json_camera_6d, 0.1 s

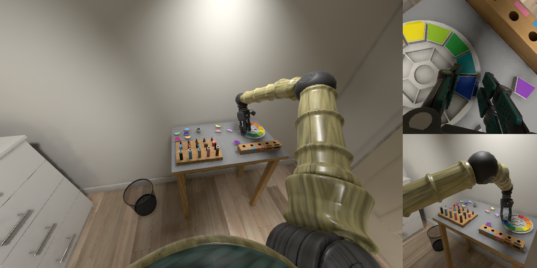R 337 -34 1021, 23 91 34, -77 39 -50, 40. Camera 666, 0 -78 -62
{"arm": {"position": [0.337, -0.034, 1.021], "rotation": [0.591, 0.146, -0.794, -0.773, 0.386, -0.504], "gripper": 0.040}}

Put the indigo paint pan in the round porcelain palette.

{"arm": {"position": [0.293, -0.049, 1.011], "rotation": [0.662, 0.099, -0.743, -0.699, 0.439, -0.564], "gripper": 0.044}}
